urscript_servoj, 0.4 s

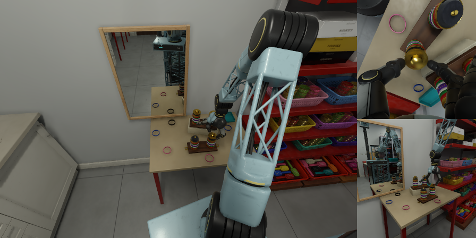R joints 39 36 12 119 -12 25 -39, 564 -273 153, 4 2 -100, 94 33 4, 48, tips 0 -37 176, 30 122 159, 0 35 178, -30 122 160. Torso joints 542. Base. Camera 17 176 956, 66 -24 -71, -34 -94 0
servoj([0.6834, 0.6273, 0.2063, 2.0688, -0.2023, 0.4374, -0.6763])
rq_move(174)
set_thumb([0.000, -0.037, 0.176])
set_index([0.030, 0.122, 0.159])
set_middle([0.000, 0.035, 0.178])
set_ring([-0.030, 0.122, 0.160])
set_torso([0.542])
set_base([0.000, 0.000, 0.0000])

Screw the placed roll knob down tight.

servoj([0.9029, 0.6893, 0.4742, 2.0353, -0.4835, 0.5444, -1.3283])
set_index([0.030, 0.125, 0.157])
set_ring([-0.030, 0.124, 0.157])
